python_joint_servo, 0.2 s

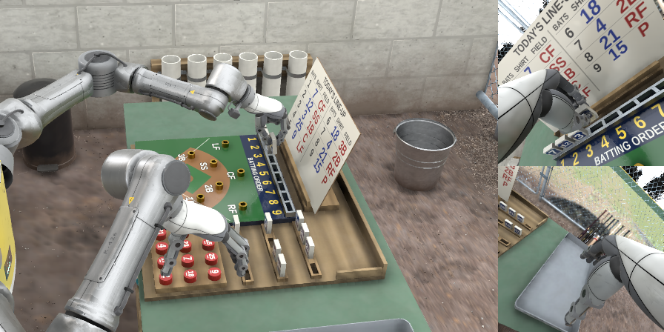R joints 83 88 -35 110 -88 97 -136, 494 -301 1190, 0 0 -100, 100 0 0, 104, tips 9 -10 133, 25 112 135, 7 113 135, -11 113 131. L joints 66 70 -61 95 55 -58 47, 782 400 967, 15 7 -99, -99 0 -15, 7, tips 17 -39 134, 25 -62 135, 6 -61 136, -11 -47 60. Torso joints 618. Base. Camera 364 -1216 2039, 18 80 -57, 98 -18 5
right.servo_j([1.441, 1.530, -0.615, 1.925, -1.535, 1.695, -2.366])
right.gripper.move(0.104)
right.move_thumb(0.009, -0.010, 0.133)
right.move_index(0.025, 0.112, 0.135)
right.move_middle(0.007, 0.113, 0.135)
right.move_ring(-0.011, 0.113, 0.131)
left.servo_j([1.147, 1.224, -1.057, 1.652, 0.954, -1.010, 0.825])
left.gripper.move(0.007)
left.move_thumb(0.017, -0.039, 0.134)
left.move_index(0.025, -0.062, 0.135)
left.move_middle(0.006, -0.061, 0.136)
left.move_ring(-0.011, -0.047, 0.060)
torso.move(0.618)
base.move(0.000, 0.000, 0.000)

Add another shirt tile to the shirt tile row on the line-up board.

right.servo_j([1.434, 1.533, -0.616, 1.932, -1.537, 1.688, -2.363])
left.servo_j([1.117, 1.235, -1.066, 1.644, 0.930, -0.963, 0.824])
left.gripper.move(0.000)
left.move_thumb(0.017, -0.058, 0.127)
left.move_index(0.024, -0.052, 0.131)
left.move_middle(0.006, -0.051, 0.131)
left.move_ring(-0.012, -0.046, 0.060)
torso.move(0.621)
